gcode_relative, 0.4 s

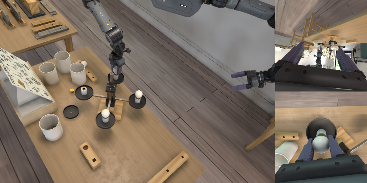R 426 -212 220, -1 0 -100, 36 93 -1, 43. L 312 499 350, 7 -78 -62, 100 9 0, 94. Base. Camera 1275 128 1145, -62 -13 -77, -34 93 12

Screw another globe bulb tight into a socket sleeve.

T1 G91 G1 X0.0 Y0.0 Z0.0 A0.0 B0.0 C-0.2 S54.8
T2 G91 G1 X0.0 Y0.0 Z0.0 A0.0 B0.0 C0.0 S94.0
